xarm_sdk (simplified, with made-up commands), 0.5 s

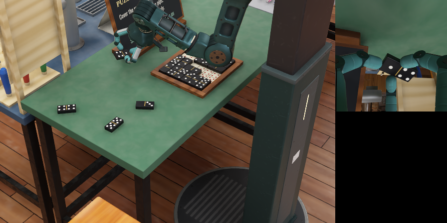R 462 117 79, 52 21 -83, 11 95 30, 33, tips 0 -25 136, 22 13 137, -22 13 138. Base. Camera -661 1294 1168, 48 -60 -64, -78 -62 0
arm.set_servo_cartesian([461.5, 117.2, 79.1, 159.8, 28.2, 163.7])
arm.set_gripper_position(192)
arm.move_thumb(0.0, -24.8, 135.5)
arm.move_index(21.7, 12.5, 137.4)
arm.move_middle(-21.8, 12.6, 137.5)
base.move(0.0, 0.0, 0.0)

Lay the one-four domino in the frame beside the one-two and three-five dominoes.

arm.set_servo_cartesian([474.2, 77.5, 79.8, 130.4, 2.2, 110.0])
arm.set_gripper_position(106)
arm.move_thumb(0.0, -25.0, 135.2)
arm.move_index(17.4, 10.4, 134.9)
arm.move_middle(-17.6, 10.5, 135.0)
base.move(0.1, 0.0, 0.0)
